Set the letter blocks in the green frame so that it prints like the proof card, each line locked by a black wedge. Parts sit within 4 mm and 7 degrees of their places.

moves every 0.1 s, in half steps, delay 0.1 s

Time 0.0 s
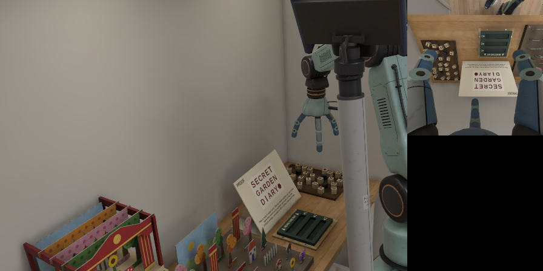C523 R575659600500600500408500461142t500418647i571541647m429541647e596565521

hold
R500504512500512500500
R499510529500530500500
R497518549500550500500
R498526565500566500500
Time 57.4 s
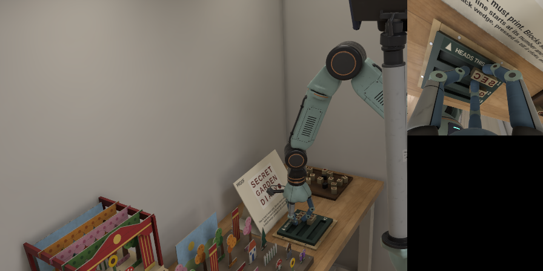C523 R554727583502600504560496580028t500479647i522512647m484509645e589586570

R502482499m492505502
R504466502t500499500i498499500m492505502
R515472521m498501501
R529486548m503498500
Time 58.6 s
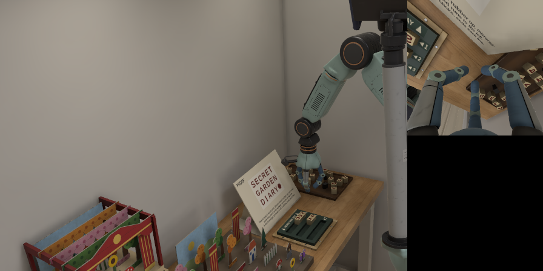C523 R575719630501600502530498595028t500478647i519511647m481511647e607586589

R505498626500422500500
R493500629499420498500
R480502628500420500500
R471504621500422500500
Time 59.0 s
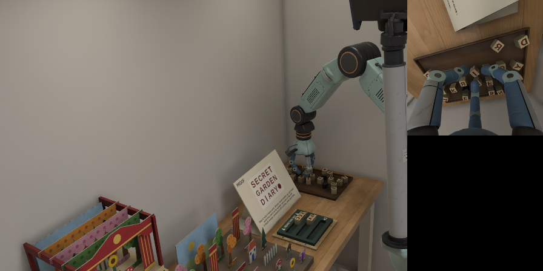C523 R574718658501600500472500596028t500478647i519511647m481511647e608598602

R464506609500428500500
R460506595501438502500
R466504570501454502500
R477502542503472501500
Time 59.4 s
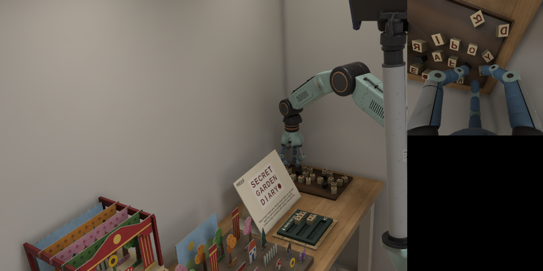C523 R567720678500600499433501574028t500478647i519511647m481511647e604617611

R488502522503486501500
R494500509
hold
hold
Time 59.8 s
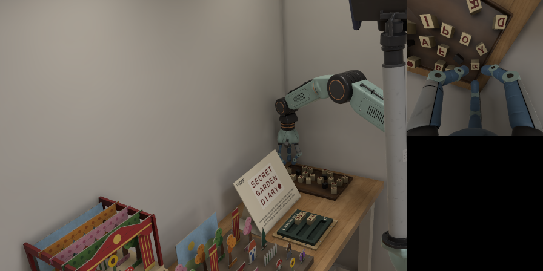C523 R565720681500600500428500570028t500478647i519511647m481511647e603620612

hold
R500500500500498500500
hold
hold
R500516500
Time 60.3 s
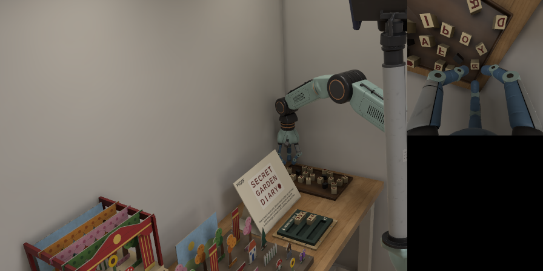C523 R565720681500600500428500569028t500478647i519511647m481511647e603620612

R500530500500498500500
R501536502
R501532502
R500524500
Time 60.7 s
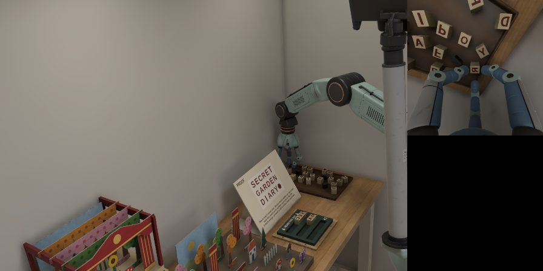C523 R565726681500600500427500568028t500478647i519511647m481511647e603624614

R500518500
hold
R500502500
Rt500505500i495497500m505498500
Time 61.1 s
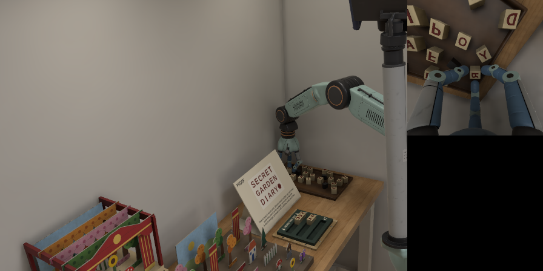C523 R565729681500600500427500568028t500478647i519511647m481511647e602626614

hold
Rt500505500i494497500m505497500
Rt500500499i499499499m505497500
Rt500500499m505497500
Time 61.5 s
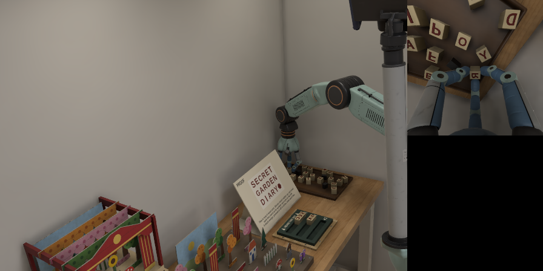C523 R565729681500600500427500568020t500481647i516510648m486508647e603626614

Rm505497500
Rt500504499i494496498m503498498
Rt500506498i492495497m503498497
Ri493496498m502499498
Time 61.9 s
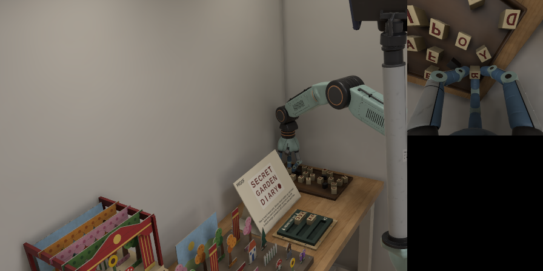C523 R565729681500600500427500568017t500481647i515509647m489506647e602626614

Ri495496498
Ri496496498
hold
hold
R500490500
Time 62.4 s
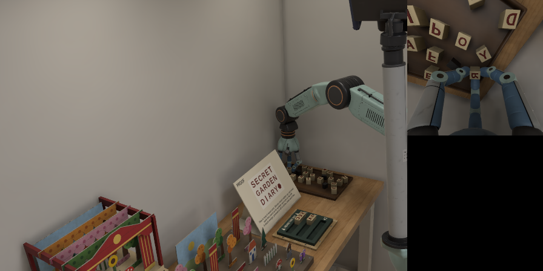C523 R565729681500600500427500568016t500481647i514510647m489507646e602626614

R500478500
R500466500
R502462496500496500500
R511472477500484500500
